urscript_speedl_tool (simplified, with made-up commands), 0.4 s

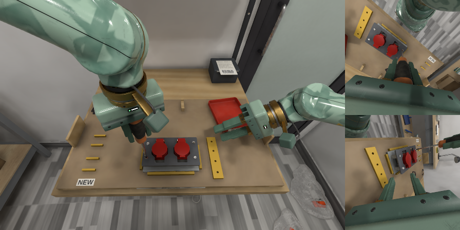R 141 378 251, -82 57 -1, -57 -82 -1, 42. L -75 297 197, -1 100 2, -90 0 -43, 29. Base. Head 0 50. Camera 500, 0 77 64, 100 0 0

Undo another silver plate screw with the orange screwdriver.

right: speedl(in_tool([0.000, 0.000, 0.000, 0.00, 0.00, 0.00]), a=5)
right: rq_move(158)
left: speedl(in_tool([-0.002, -0.002, -0.023, 0.00, 0.01, 0.42]), a=5)
left: rq_move(255)
set_base([0.000, 0.000, 0.000])
set_head([0.00, 0.00])
